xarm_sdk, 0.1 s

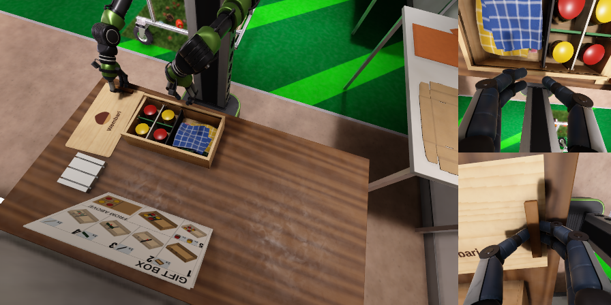R 410 -245 22, -3 -1 -100, -100 -9 3, 11, tips 0 -15 144, 12 14 146, -12 14 146. L 452 108 168, 0 0 -100, 5 -100 0, 23, tips 0 21 145, 12 -20 147, -12 -20 147. Base. Camera 895 403 813, -41 -8 -91, -33 94 7
right.set_servo_cartesian([409.5, -244.8, 22.1, 178.5, -0.2, -84.7])
right.set_gripper_position(77)
right.move_thumb(0.0, -14.7, 144.0)
right.move_index(11.5, 13.7, 145.9)
right.move_middle(-11.5, 13.8, 146.2)
left.set_servo_cartesian([452.3, 108.1, 168.1, -180.0, 0.0, 2.8])
left.set_gripper_position(158)
left.move_thumb(0.0, 20.6, 145.2)
left.move_index(11.5, -20.2, 146.6)
left.move_middle(-11.5, -19.7, 146.6)
base.move(0.0, 0.0, 0.0)

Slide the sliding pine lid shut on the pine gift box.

right.set_servo_cartesian([409.5, -244.5, 29.1, 178.6, -0.3, -84.7])
right.set_gripper_position(3)
right.move_thumb(0.0, 15.2, 126.5)
right.move_index(11.5, -10.0, 134.3)
right.move_middle(-11.5, -12.1, 133.4)
left.move_thumb(0.0, 20.9, 145.5)
left.move_index(11.5, -20.3, 146.6)
left.move_middle(-11.5, -19.8, 146.5)
base.move(-0.1, -0.1, 0.0)
